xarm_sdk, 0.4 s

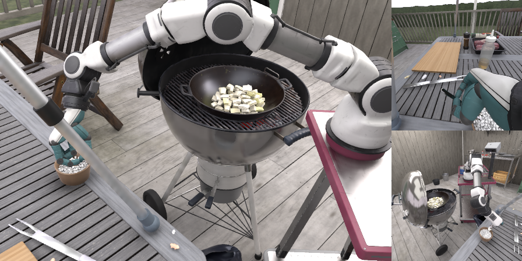R 997 36 857, -44 34 -84, 79 59 -17, 0, tips 18 37 106, 19 52 108, 7 44 69, -10 41 62. Camera 738 741 1508, -2 -80 -60, -100 -1 5
arm.set_servo_cartesian([997.2, 35.9, 857.4, -168.3, -31.4, 120.7])
arm.set_gripper_position(0)
arm.move_thumb(17.6, 37.2, 106.5)
arm.move_index(19.1, 52.0, 107.6)
arm.move_middle(6.6, 43.7, 69.4)
arm.move_ring(-10.1, 41.1, 62.4)

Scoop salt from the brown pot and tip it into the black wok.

arm.set_servo_cartesian([999.3, 34.3, 848.9, -168.3, -31.4, 120.7])
arm.move_thumb(18.6, 41.8, 104.1)
arm.move_index(19.3, 49.0, 106.1)
arm.move_middle(6.5, 44.0, 69.0)
arm.move_ring(-10.1, 41.1, 62.5)
